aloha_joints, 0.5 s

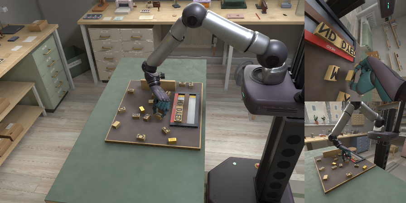R joints 6 65 -4 76 -140 -76 -15, 534 53 65, 23 44 -87, -89 46 0, 18, tips 15 24 124, 15 70 125, 7 44 67, -10 40 59, -21 39 53. Torso joints 779. Base. Camera 336 1000 901, 18 -77 -62, -98 -18 -7
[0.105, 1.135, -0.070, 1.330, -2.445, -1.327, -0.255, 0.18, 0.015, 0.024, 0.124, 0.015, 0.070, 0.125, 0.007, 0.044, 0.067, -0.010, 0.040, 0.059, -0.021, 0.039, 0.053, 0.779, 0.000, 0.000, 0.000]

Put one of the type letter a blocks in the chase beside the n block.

[0.238, 0.919, -0.059, 1.770, -2.035, -0.959, -0.240, 0.03, 0.016, 0.039, 0.121, 0.017, 0.056, 0.122, 0.007, 0.044, 0.063, -0.010, 0.041, 0.057, -0.021, 0.041, 0.051, 0.779, 0.000, 0.000, 0.000]
